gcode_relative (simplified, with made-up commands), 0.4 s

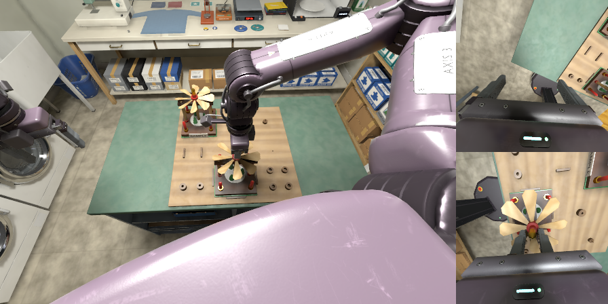R 394 -178 225, 0 0 -100, 94 -35 0, 26. L 532 294 322, 0 0 -100, 0 -100 0, 110. Base. Head -23 59. Camera 120 -26 733, 48 -21 -86, -39 -92 0

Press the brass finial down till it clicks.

T1 G91 G1 X0.3 Y0.6 Z8.4
